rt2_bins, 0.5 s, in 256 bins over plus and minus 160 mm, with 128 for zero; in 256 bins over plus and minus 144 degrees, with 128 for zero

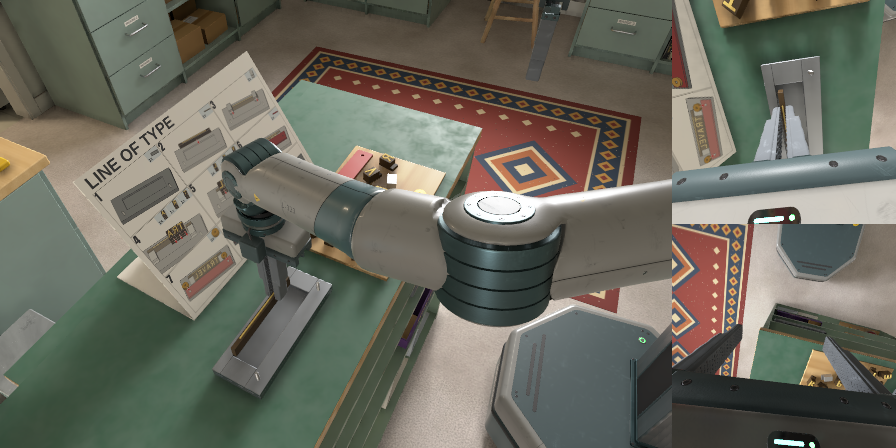R 425 -174 1095, 0 0 -100, 0 100 0, 128. L 740 384 908, 0 3 -100, -99 12 0, 7. Camera 450 789 1604, 27 -62 -74, -93 -37 -3

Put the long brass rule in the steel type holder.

0 128 128 128 128 128 128 0 128 127 128 128 128 128 255
